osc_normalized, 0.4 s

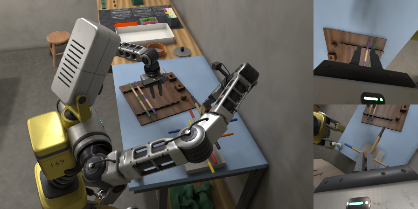R 495 -130 318, -24 48 -84, 89 45 0, 8. L 430 158 163, 12 -8 -99, -99 10 -13, 26. Base. Camera -23 -724 1005, 34 66 -68, 89 -45 0

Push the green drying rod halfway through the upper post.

[0.000, 0.000, 0.000, 0.000, 0.000, 0.000, 1.00, -0.146, 0.378, -0.365, 0.086, 0.147, 0.089, 0.52, 0.000, 0.000, 0.000]
